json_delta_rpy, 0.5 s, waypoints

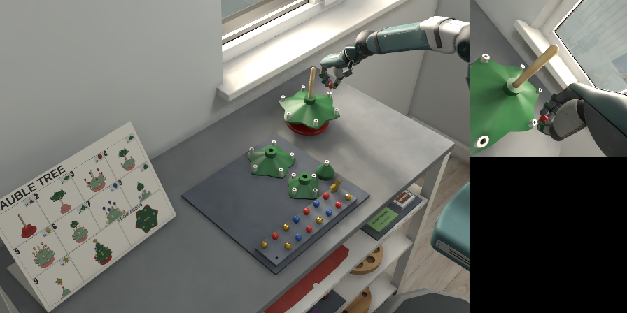R 686 -90 120, 0 -12 -99, 100 1 0, 10, tips 15 34 124, 24 59 125, 6 58 125. Camera -146 1190 1195, 52 -52 -68, -71 -71 0

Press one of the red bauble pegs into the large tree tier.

{"arm": {"position": {"x": 1.3, "y": 0.8, "z": -18.9}, "grip": 0.00, "thumb": {"thumb_x": 1.9, "thumb_y": 18.8, "thumb_z": -6.9}, "index": {"index_x": -2.0, "index_y": -9.6, "index_z": -3.7}, "middle": {"middle_x": -0.5, "middle_y": -9.0, "middle_z": -4.0}}}
